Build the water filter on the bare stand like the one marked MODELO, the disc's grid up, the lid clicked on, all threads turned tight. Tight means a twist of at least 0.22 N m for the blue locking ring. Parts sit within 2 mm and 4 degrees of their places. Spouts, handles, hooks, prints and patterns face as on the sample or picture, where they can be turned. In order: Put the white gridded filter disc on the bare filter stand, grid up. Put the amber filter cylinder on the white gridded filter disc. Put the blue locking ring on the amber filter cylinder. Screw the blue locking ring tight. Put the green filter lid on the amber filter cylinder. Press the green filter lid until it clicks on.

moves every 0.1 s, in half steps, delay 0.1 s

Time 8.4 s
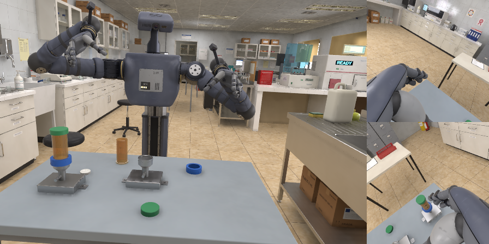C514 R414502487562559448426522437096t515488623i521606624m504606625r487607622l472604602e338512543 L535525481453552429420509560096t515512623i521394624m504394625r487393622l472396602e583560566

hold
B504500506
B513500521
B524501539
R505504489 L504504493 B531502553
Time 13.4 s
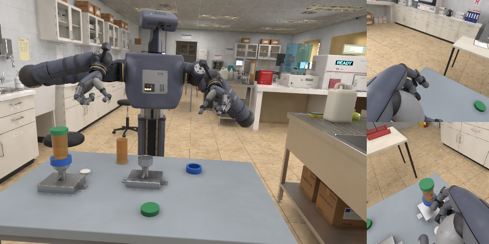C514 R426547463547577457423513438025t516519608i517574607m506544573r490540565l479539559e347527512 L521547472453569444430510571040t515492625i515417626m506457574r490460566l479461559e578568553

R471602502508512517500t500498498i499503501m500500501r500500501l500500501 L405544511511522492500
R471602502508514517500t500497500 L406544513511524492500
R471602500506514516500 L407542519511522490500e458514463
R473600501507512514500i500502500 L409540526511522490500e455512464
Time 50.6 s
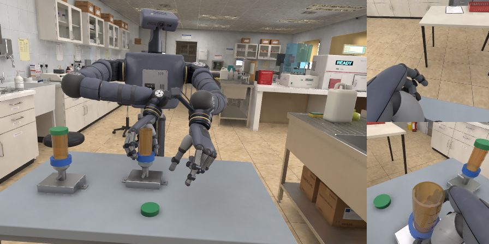C514 R472577445531586460421500439061t515510625i524585626m506585625r490542556l478542551e399528484 L502569395453585474452500588047t515496624i515411625m506457574r490460566l479461560e535541506

R496498494501408498500r500500504l501498505e386476531
R496498494501408498500r500500503l500499503
R497500492500408500500r500500502l500500503e423478533
R500500491500416500500r500500502l500500502
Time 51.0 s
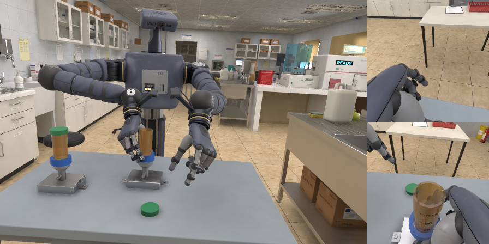C514 R472577445550586492483500401061t515509625i524585626m506585625r490541562l478539557e373522491 L501569395453585474452500588047t515496624i515411625m506457574r490460566l479461560e535540506

R502498492499434497500r500500502e476460509
R501498494501448498500r500500502l501500501e495456502 Le501504498
R503498495501454498500l501500501
R503498495500456500500r500500501
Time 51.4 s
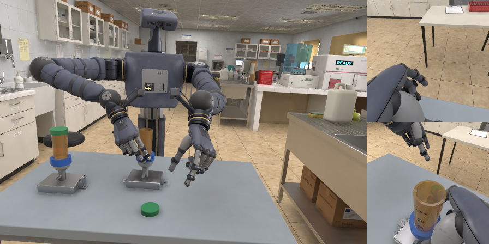C514 R472578445549586513526501403061t515509625i524585626m506585625r490541564l478540558e370515492 L501569395453585474452500588047t515496624i515411625m506457574r490460566l479461560e535540506

R501498494498458499500r500499501
R503498495498460499500e502540496
R503500499500458500500e503566499
R503500499500454500500e515574496
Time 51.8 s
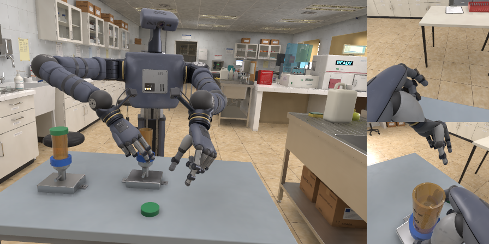C514 R472577444543586527554500416061t515509625i524585626m506585625r490540566l479540559e372516491 L502569395453585474452500588047t515496624i515411625m506457574r490460566l479461560e535540506

R504500495500440500500e543580487
R506502496500424500500
R507500499500420500500t500501500
R509498500498424499500
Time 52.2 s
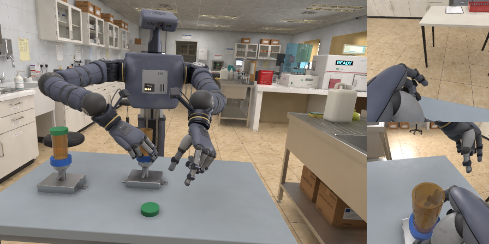C514 R472577444524586545588500452061t515509625i524585626m506585625r490540566l479540559e386532487 L501569395453585474452500588047t515496624i515411625m506457574r490460566l479461560e535541506

R506498501498442499500
R502500501498462499500
R498498499500480500500
hold
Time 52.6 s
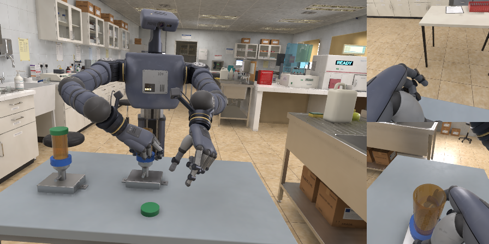C514 R473577444507586550599499488061t515509625i524585626m506585625r490540566l479540559e401532484 L502569395453585474452500588047t515496624i515411625m506457574r490460566l479461560e535541506

R498500499
hold
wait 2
Rt500504500i499496500m500495500
R500500500499502502500
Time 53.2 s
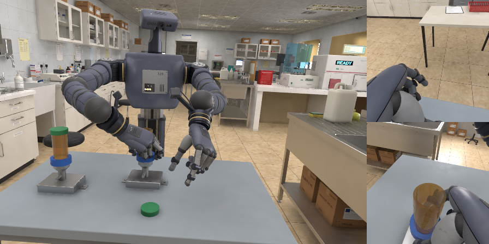C514 R472577444506586551599500489061t515509625i524585626m506585625r490540566l479540559e401532484 L502569395453585474452500588047t515496624i515411625m506457574r490460566l479461560e535541506

Rt500504500i500496500m500495500
R500500500500504500500t500500499i500500499m500499500
R500500500500512500500t501517498i500492499m500492498r500500499l500500499
R497500501500522500500t503535492i499484498m500484496r500500497l500500497
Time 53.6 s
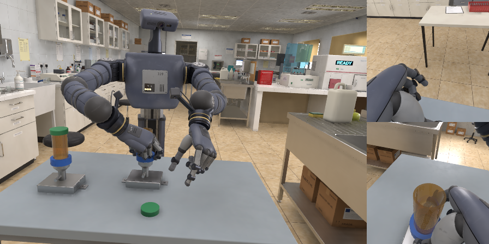C514 R472577444506586550599500487055t515511624i524581625m506581626r490540566l479540559e401532484 L502569395453585474452500588047t515496624i515411625m506457574r490460566l479461560e535541506

R496500500500542500500t504546486i498479496m499478493
R493502501500564500500t504541489i498482497m499481495r500500497
R492502503500578500500t503537490r500500497l501501498e391486531
R492502503500582500500t502531493i498485498m500484497l501501498e402460531
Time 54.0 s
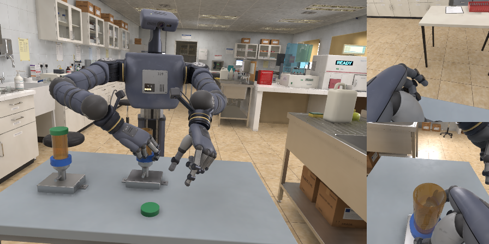C514 R472577444520586546591501459051t515514624i524579625m506580625r490540562l478540556e386533487 L501569395453585474453500588047t515496624i515411625m506457574r490460566l479461560e535541506

R492502503500574500500t501522496i499490499m500488498r500500497l501501498
R494502504500560500500t501515498i499493499m500491499r500501497l500500498e458446514
R496502505500552500500t500511499i499494500m500493499l500500498
R496502505502550501500t500507499i499496499m500494499r500501498l500500498e486480507
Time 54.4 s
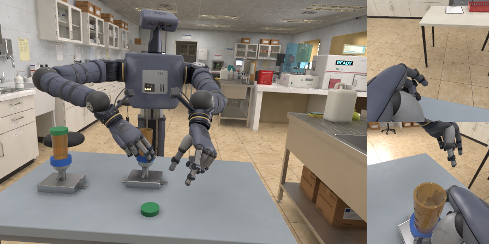C514 R472577444542586527555500416052t515514624i524580625m506581626r490541559l479541553e370521492 L502569395453585474452500588047t515496624i515411625m506457574r490460566l479461560e535541506

R497504507502552501500i499495500l500501498e490518507
R497504507502556501500t501513498i499492499m500490498r500501499l500501499e494550508
R497502505500560500500t502521497i499488499m500486497r500502499e505556504
R497504507502572501500t502527495i499483498m500482496
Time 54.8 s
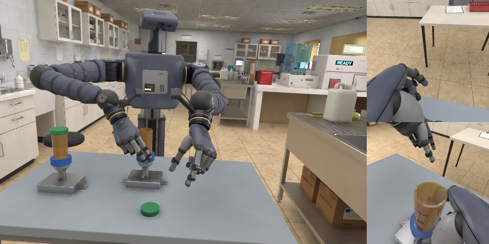C514 R472577444550586510519500402052t515514624i524581625m506582626r490542557l478541551e369528494 L502569395453585474452500588047t515496624i515411625m506457574r490460566l479461560e535540506

R498502508502586501500i498484498
R500502509502594501500t501525495i498485498m499484496e573530470
R500502509500594500500t501523496i498487498m499486497e597524466
R502502510501594503500t501520496i498489498m499488497r499500499e609524469
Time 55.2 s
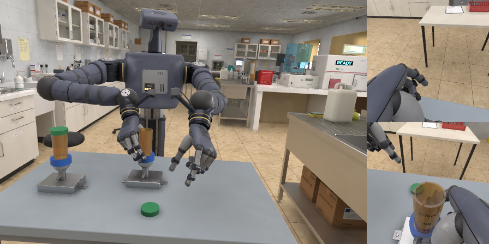C514 R472577445549586483467500405051t516514624i524580626m507581625r490543556l478542551e377534490 L502569395453585474452500588047t515496624i515411625m506457574r490460566l479461560e535541506

R503502508502592501500t500519497e621524477
R503502508502586501500t500517498i499491499m500489498
R505502509502574501500m500490498e602500490
R503502508504556502500e574466488
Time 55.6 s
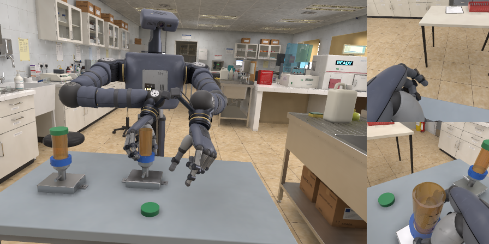C514 R472577445529586457417500445052t516513624i524579625m506580625r490543556l478542551e401539486 L502569395453585474452500588047t515496624i515411625m506457574r490460566l479461560e535541506

R502500505502536501500t499514498i499493499m499493498e547450489
R500500504502518501500t500505500i499498500m500497500
Rt500499500i500501500m500501500
R498500504503490499500t500498500i500502500m500502500
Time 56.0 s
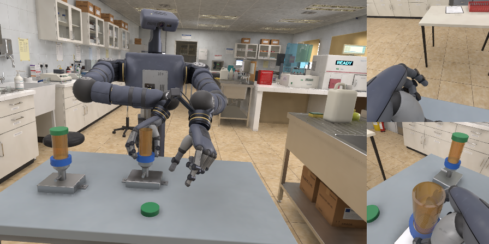C514 R472577445514586450404500472053t516512625i524580625m506580625r489543556l478542551e412532484 L502569395453585474452500588047t515496624i515411625m506457574r490460566l479461560e535541506

R496500503502474501500t499497500i500503500m500503500e470486497
R494500499500454500500i500503500m500503500
R493500497500436500500m500502500
R494500495500422500500r500498502l500499502e399472508
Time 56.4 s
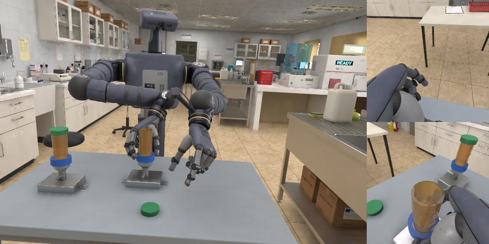C514 R472577445523586454411500455059t516509625i524583625m507583625r489543556l478542551e406530483 L502569395453585474453500588047t515496624i515411625m506457574r490460566l479461560e535540506

R494498493500412500500t499500500i499500500r500498506l500499503e390470517
R494498493500408500500r500500505e384472527
R494498493501408498500r500500503l501499505e394478534
R497498492503408499500r500500502e413480535
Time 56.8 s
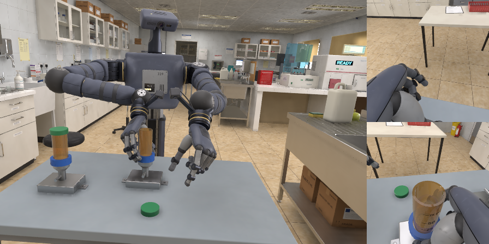C514 R472578445544586476453499412061t516509625i524584625m507584625r490541561l478541554e383524487 L501569395453585474452500588047t515496624i515411625m506457574r490460566l479461560e535541506

R500498491500412500500r500500502l501499504
R502498492499426497500r500500502e466466515
R501500494501442498500r500500502e489456504 Le501502498
R503496495500452500500
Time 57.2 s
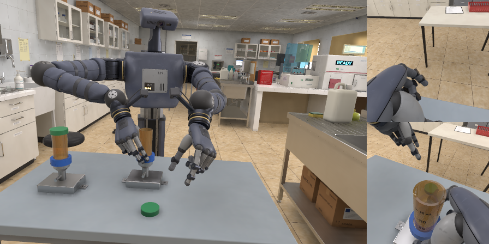C514 R472578445550586507513500401061t515509625i524585625m507585625r490541563l479539559e370519492 L501569395453585474452500588047t515496624i515411625m506457574r490460566l479461560e535540506

R503496495500456500500r500500501
R501498494498458499500r500499501
R501498494498458499500
R504500497500458500500e505558498
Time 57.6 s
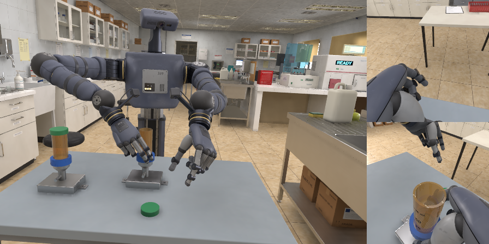C514 R472577444545586523545500411061t515509625i524584625m507585625r490541565l479539559e371513492 L502569395453585474452500588047t515496624i515411625m506457574r490460566l479461560e535540506

R504500497500458500500t500501500r500500501
R504502497500448500500e528580493
R506498496500430500500e560580484
R505502498500420500500
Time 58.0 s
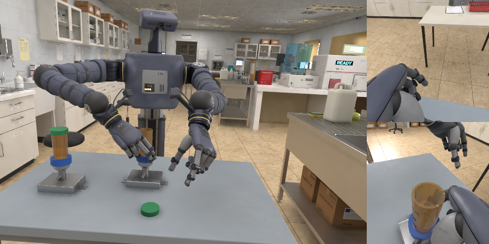C514 R472577443533586538576501434060t515509625i524584625m507585625r490540566l479539559e378530489 L501569395453585474452500588047t515496624i515411625m506457574r490460566l479461560e535540506

R507500499499420497500
R506500501499434497500
R505498503500454500500
R502498501499474502500
